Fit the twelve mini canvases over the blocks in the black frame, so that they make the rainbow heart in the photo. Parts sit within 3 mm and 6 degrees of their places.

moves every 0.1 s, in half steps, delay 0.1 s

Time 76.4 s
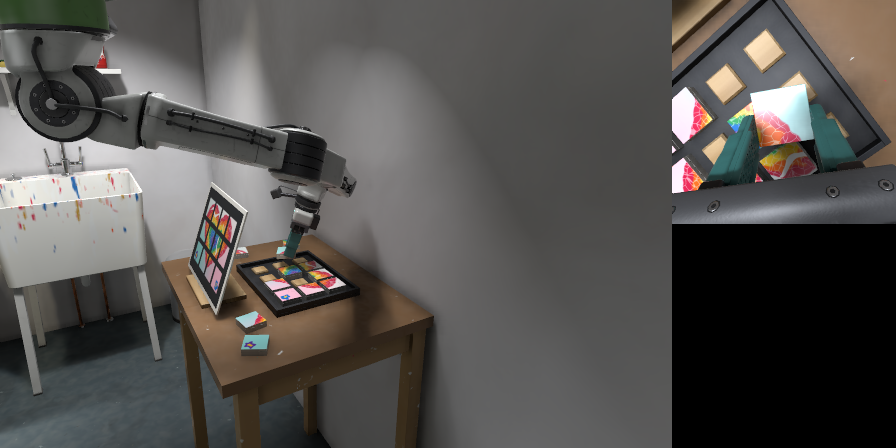C519 R467616530465594496489500599049e482536454

R479506506499460502500
R484510512499460504500
R487512517499462504500
R492512519497462503500
R497508516498470501500
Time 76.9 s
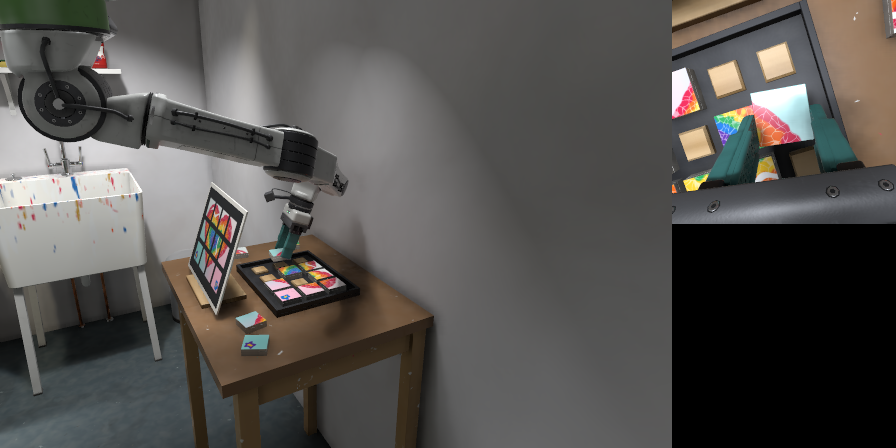C519 R463619534466592482455501589049e476537466

R499504510499484502500
hold
hold
hold
R502514501501502498500
R501528502
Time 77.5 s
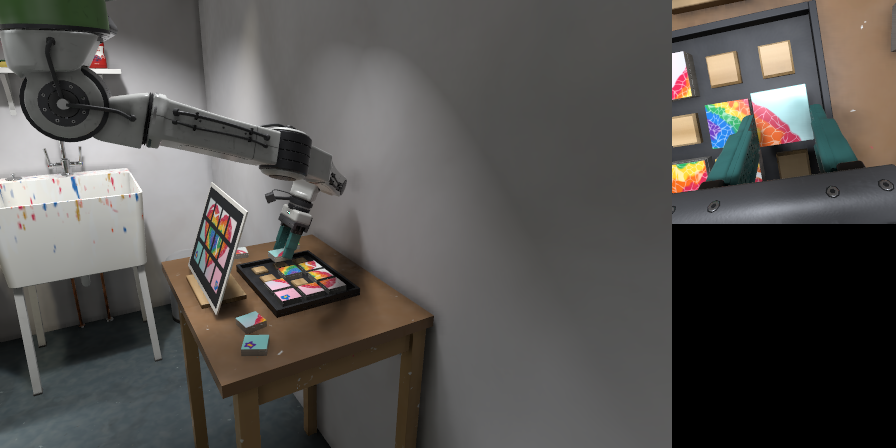C519 R463620535467592480449500586049e474538469

R499530502502502499500
R500524500
R501518498
R500514500
hold
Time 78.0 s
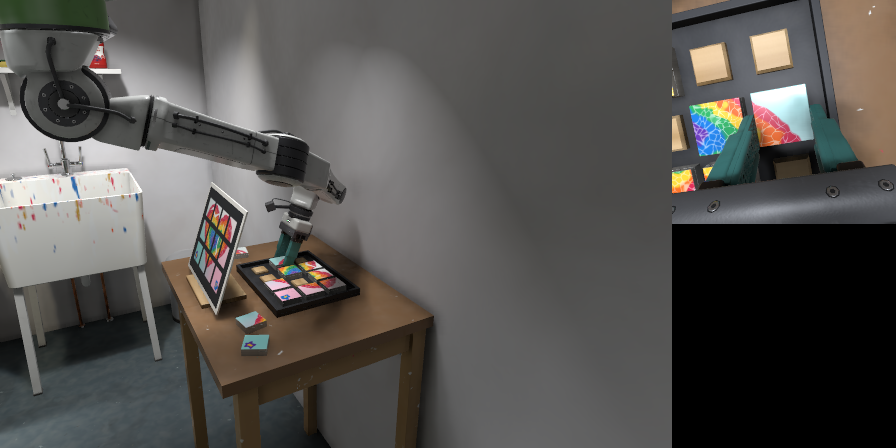C519 R463626535467593481450500586049e473542470

hold
R500502500500500500510
R500502500500500500503
R500496500
R500474500
R498450501500502500500
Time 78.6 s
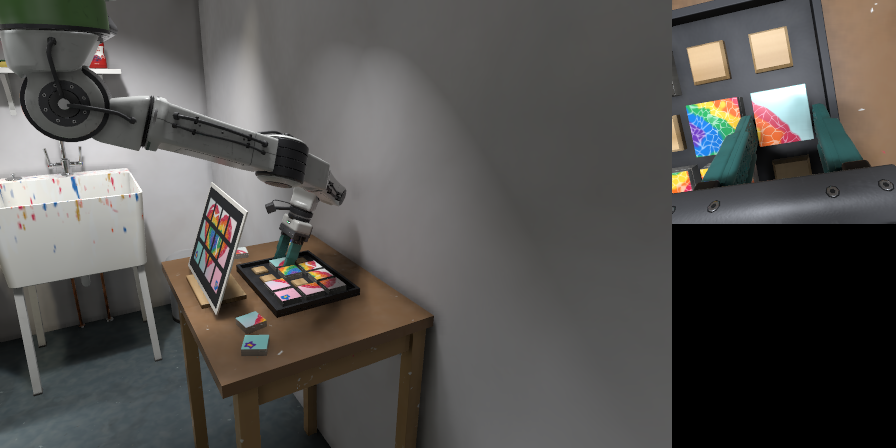C519 R463625535467593481450500586052e473541470

R489450507500514500500
R477466514498528499517
R471478519498536499500
R469482520500538500500
R466486521500538500500
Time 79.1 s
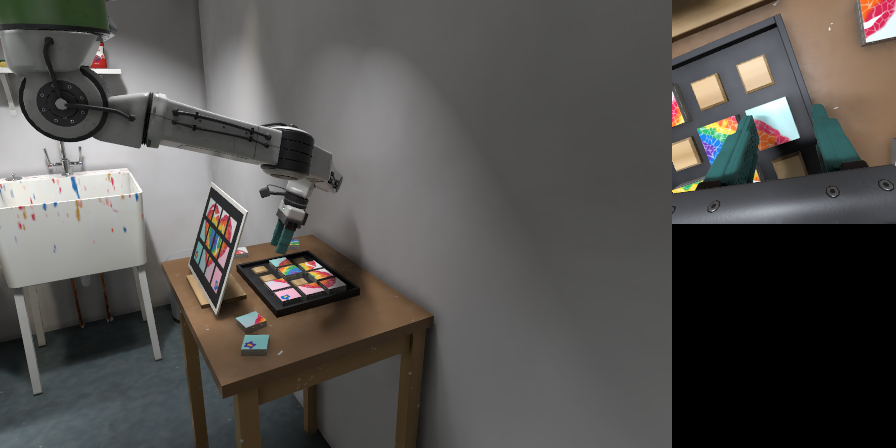C519 R457616539464593489472501596052e476537466

R464490523500536500500
R466492523500536500500
R466494521502538501500
R466494521502538501500
R466496523500536500500
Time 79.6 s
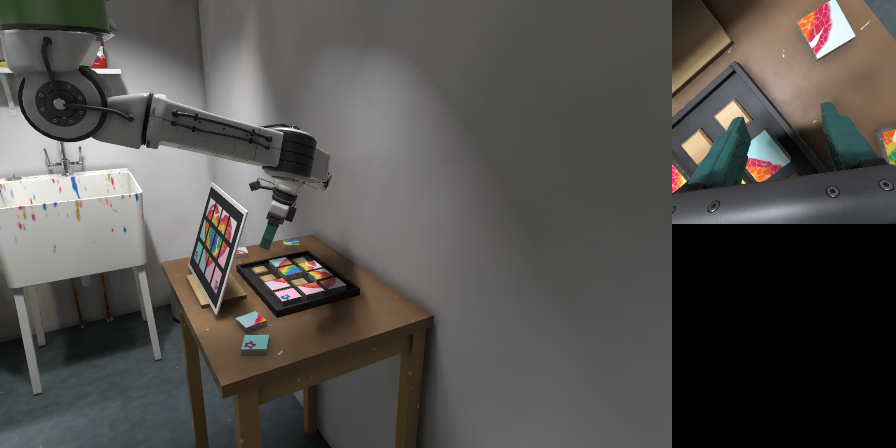C519 R448614545463593502506500600069e477537464

R466498523500536500500
R464498523500536500500
R465500521500536500500
R466502523500536500500
R466504521500538500500
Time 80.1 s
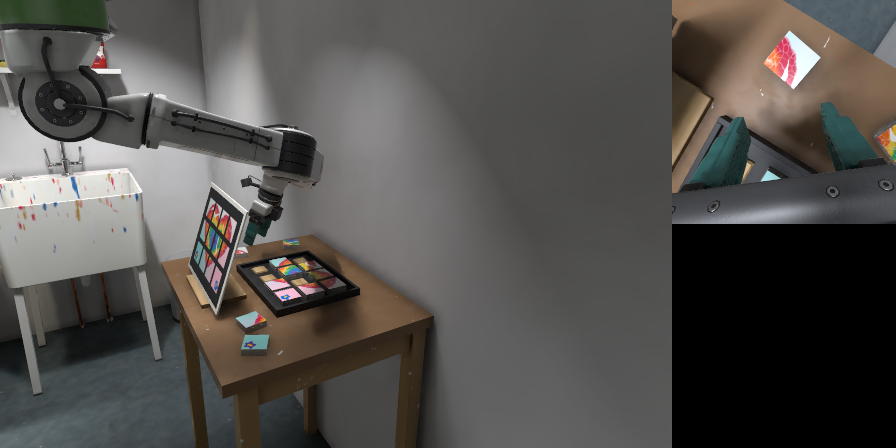C519 R439614551465593514538501593069e477537465

R466504521500538500500
R466508521500538500500
R468512522500536500500
R468516522500536500500
R471518520500538500500
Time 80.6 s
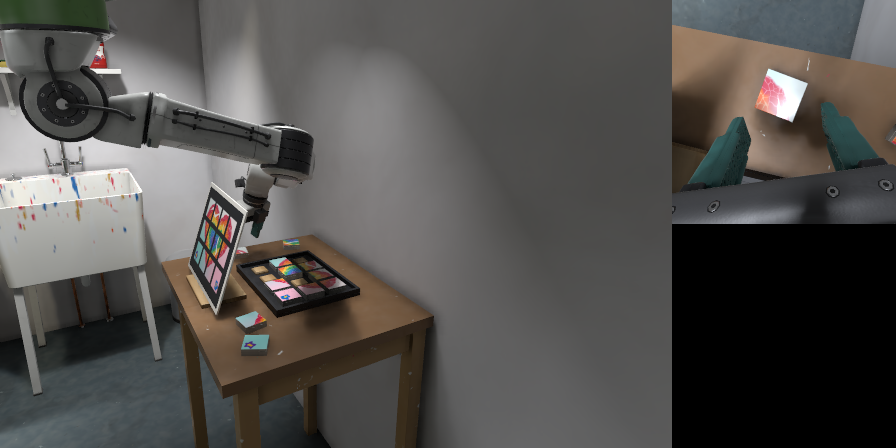C519 R431617557472593524567501575069e475537469

R472524517500538500500
R478526512500534500500
R488518507502522501500
hold
hold
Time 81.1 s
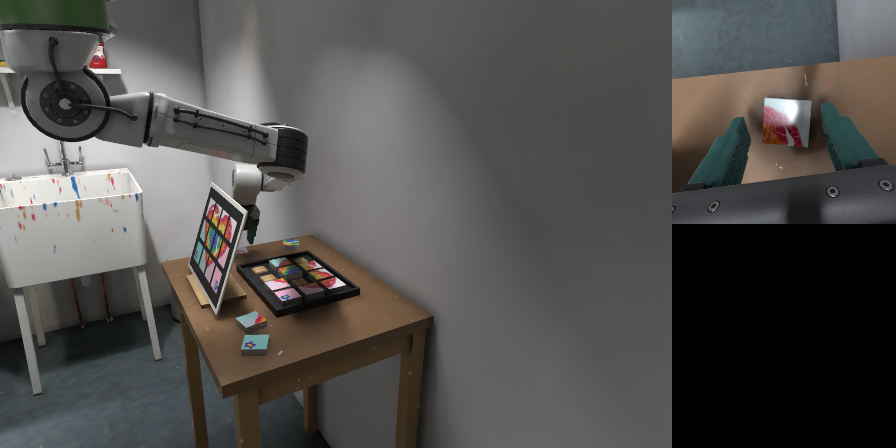C519 R426622560478593531582501557069e473537472

hold
R500516500498500499500
R499532502499500498500
R498534501
R498524499
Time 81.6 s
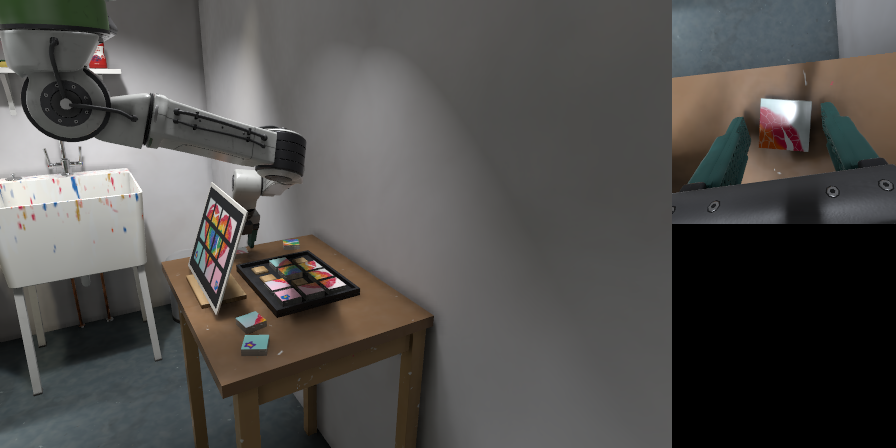C519 R426627560479593530582500557069e471540473

R501514498
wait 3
R500498500500500500460
R500498500500500500460
R500500500500500500460
hold
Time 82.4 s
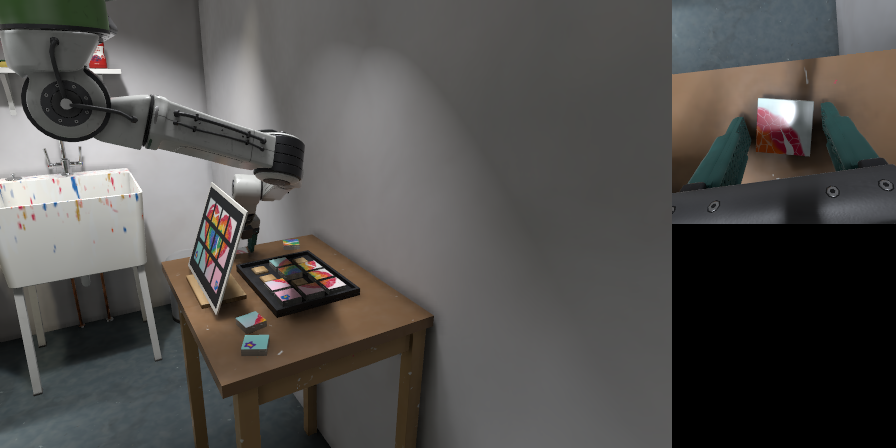C519 R426629560479593530582500557069e471541473

hold
R498498499500500500460
R500498500500500500490
R500498500500500500490
R500484500500500500490
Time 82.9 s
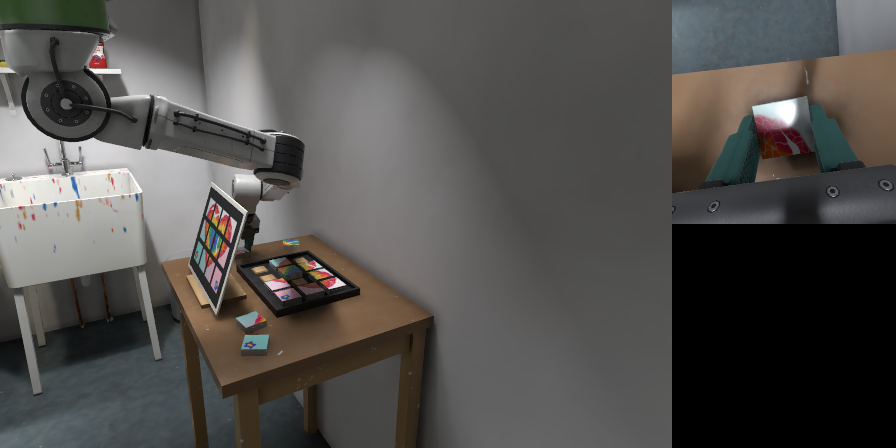C519 R426629560479593530582500557050e471541473

R500460500500500500490
R519444493
R548446481500502500500
R575456472
R584470469499504502500
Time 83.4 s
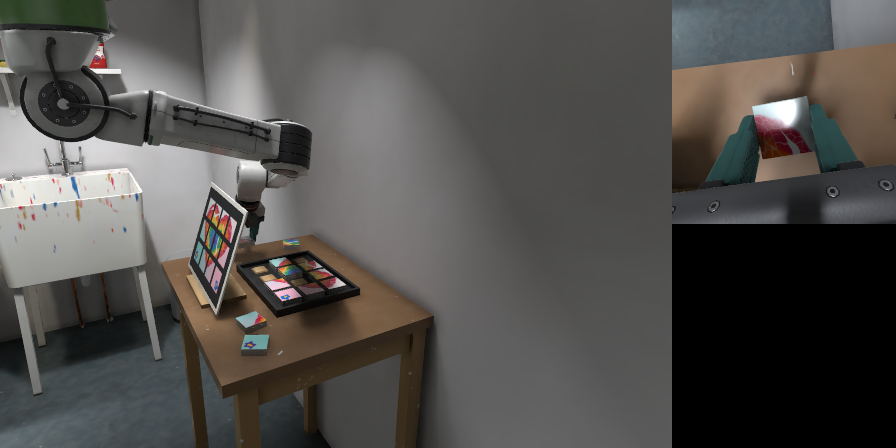C519 R435617557480593531583500556049e477534467

R587480468
R589486466500504500500
R591492467
R591500467500504500500
R584506469
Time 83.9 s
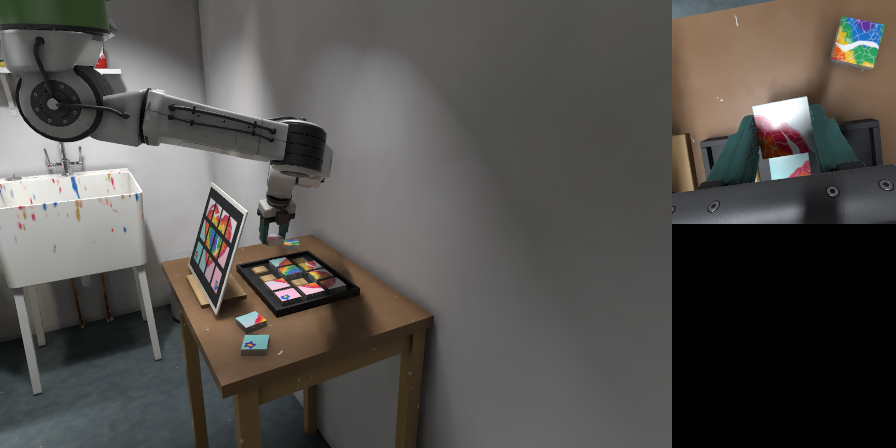C519 R458614548480593531585500553049e483533452

R578512471500504500500
R564520475
R552528480500502500500
R533524487
R514512494
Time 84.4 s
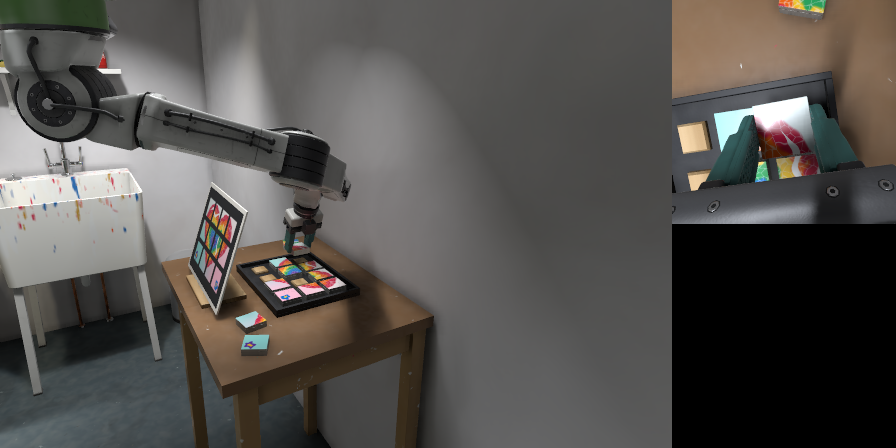C519 R474619542480593532586501552049e483538445

hold
hold
R499512504501502498500
R500526508
R498530506
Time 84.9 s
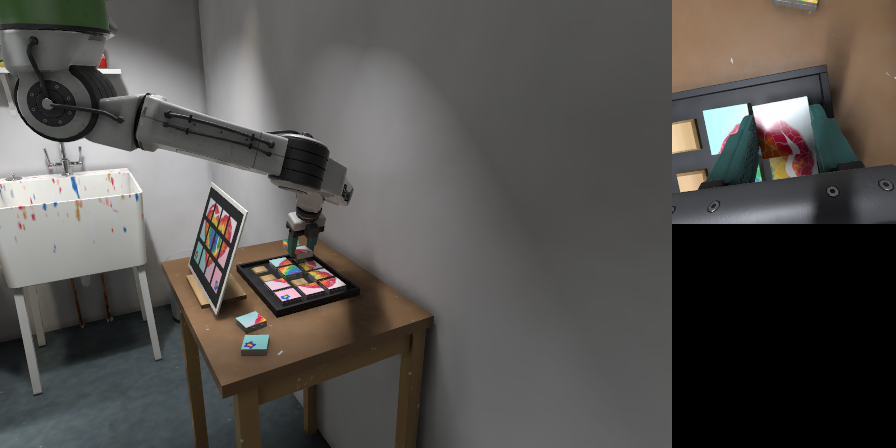C519 R475622543481593532586500551049e483539446

R499522502
R500516500
R500514500
hold
hold
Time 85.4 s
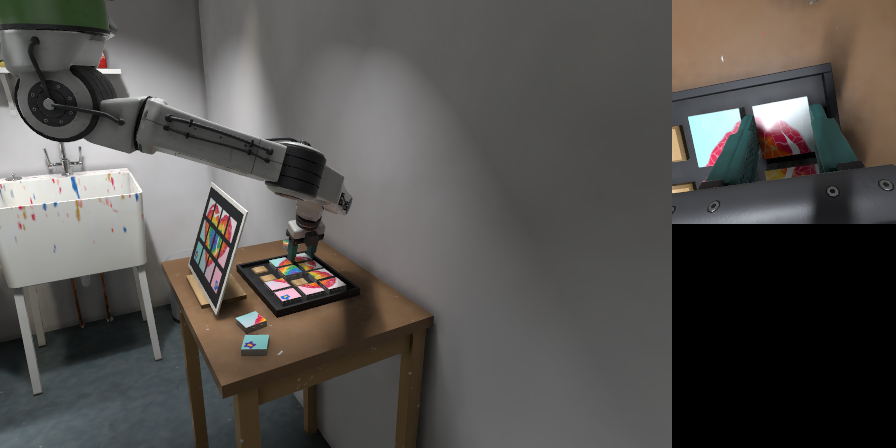C519 R474627543481593532586500551049e481542447

hold
R500500500500502500510
R500500500500502500504
R500484500500500500500
R500458500
R494442521500506500500
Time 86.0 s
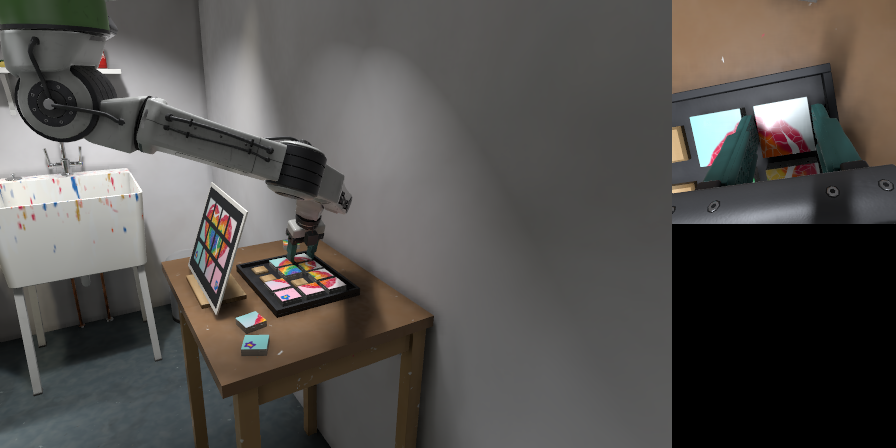C519 R475623543482593532586500550058e482540447

R483444557500516500500
R472458588498524499511
R468476601498528499500
R468494601500526500500
R470512593500524500500
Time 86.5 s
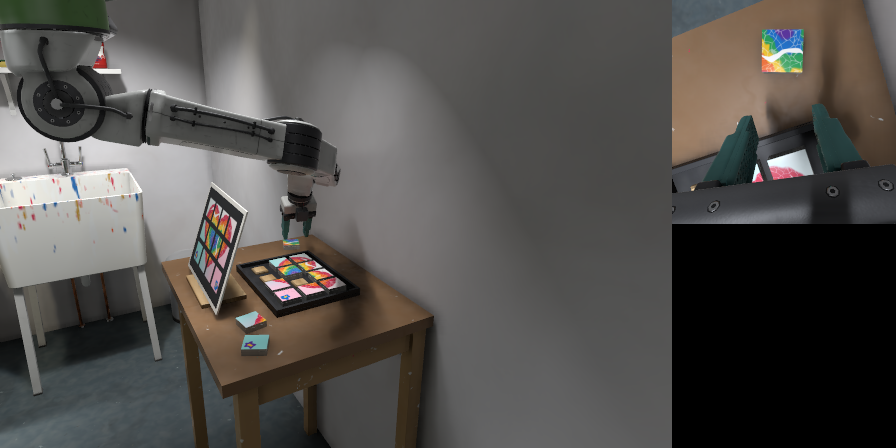C519 R468614564488593534595500532061e478533466

R476528579500522500500
R483540557500520500500
R490536533501514498500
R496518513
R499504502
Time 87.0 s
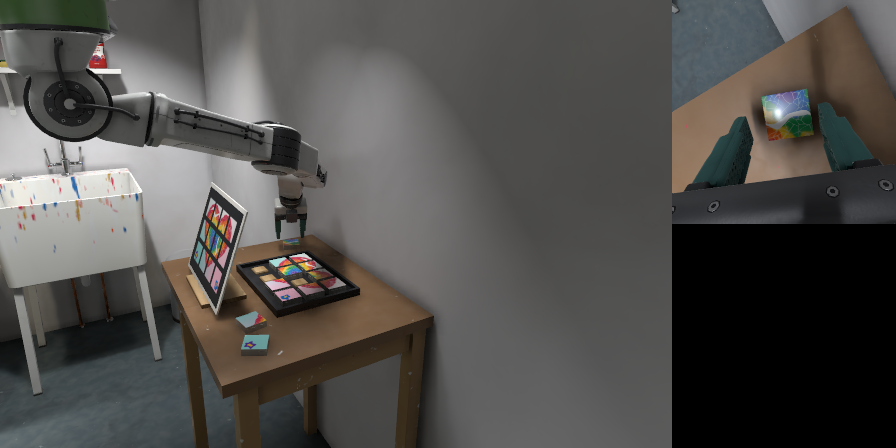C519 R464622578493593535598500518064e468537479

R501500498500500500500
hold
R500502500
R502516501
R503532503
R503534503
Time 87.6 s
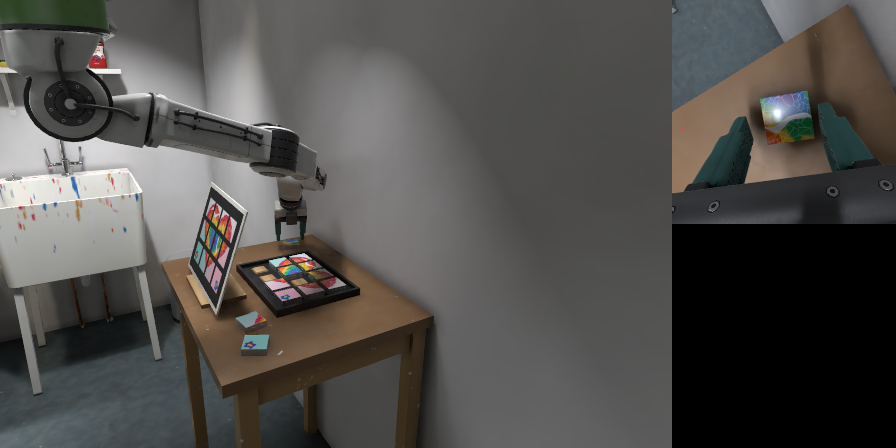C519 R464625578493593535598500518064e467540480

R502526501
R500512500500500500500
hold
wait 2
R501500498500500500477
hold
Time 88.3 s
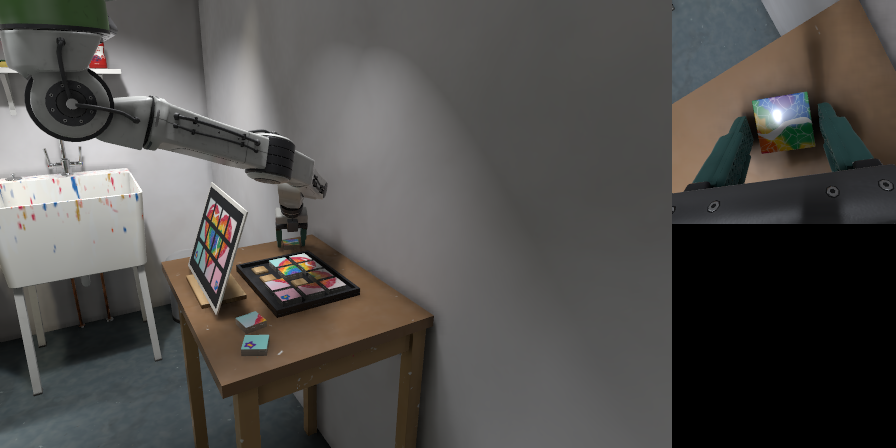C519 R464629578493593535598500518064e465542481

hold
hold
hold
hold
R500484500500500500490
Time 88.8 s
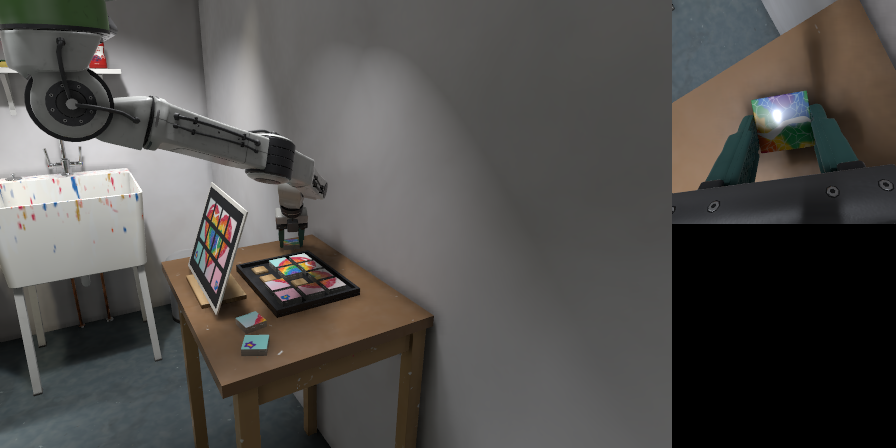C519 R464629578493593535598500518050e465542481

R500458500500500500490
R504444478500496500500
R510448440500490500500
R517460409500486500500
R519470395499486502500
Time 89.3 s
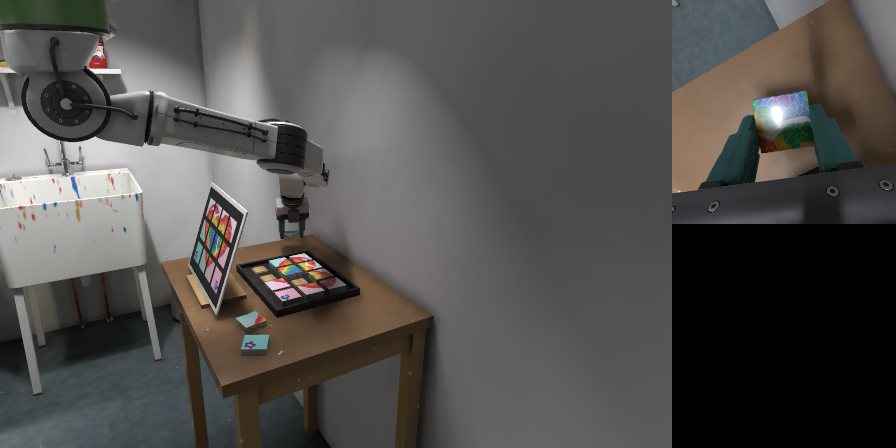C519 R466618567492593535597499524049e476534469

R520480393498484501500
R518488391498484501500
R518492391500484500500
R520496391500484500500
R520500391499486502500
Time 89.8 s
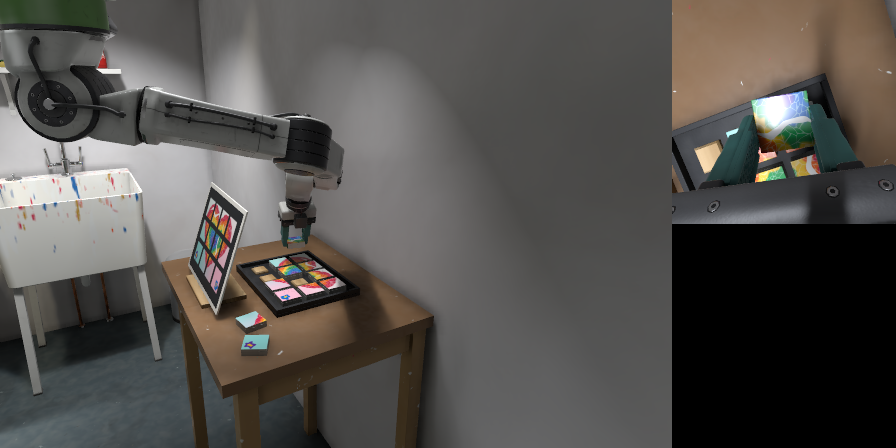C519 R472614539487593533593499537049e486530442

R518502393499486502500
R518506397500486500500
R516514405498486499500
R515520417498488501500
R512526433499490502500
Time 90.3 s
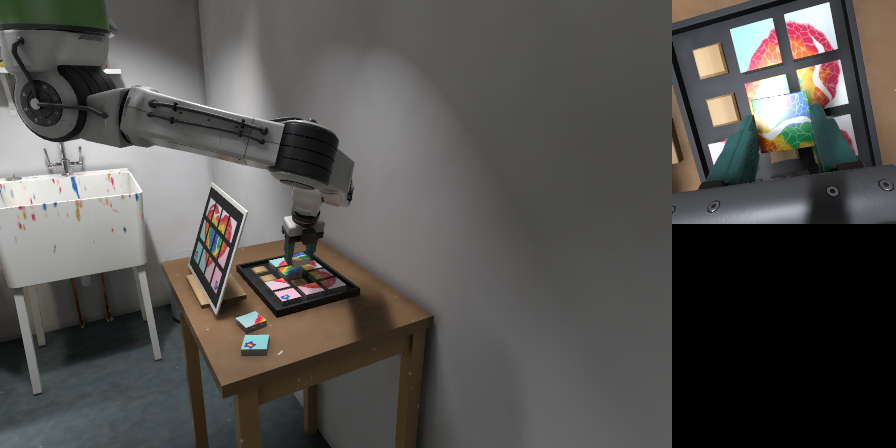C519 R476617513483594531588500548049e487531418

R509522455500492500500
R502512480
hold
hold
hold
R502512501
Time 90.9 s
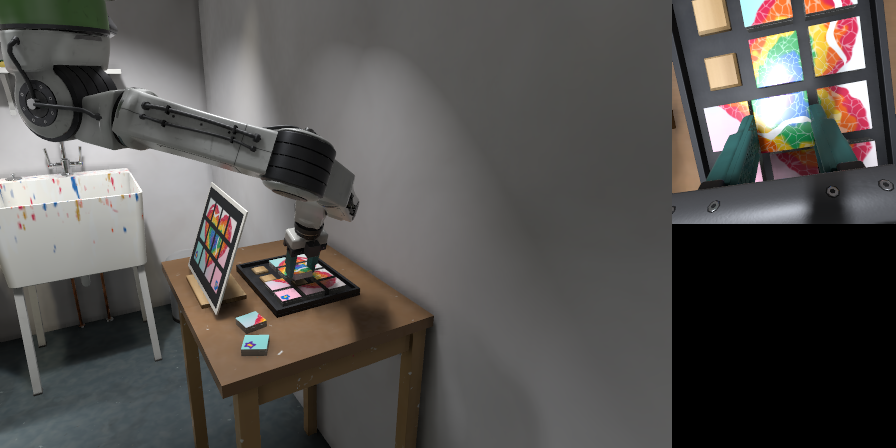C519 R477620507482594530586500551049e486532413

R501524502
R499528502
R500522500
R500518500
R500514500
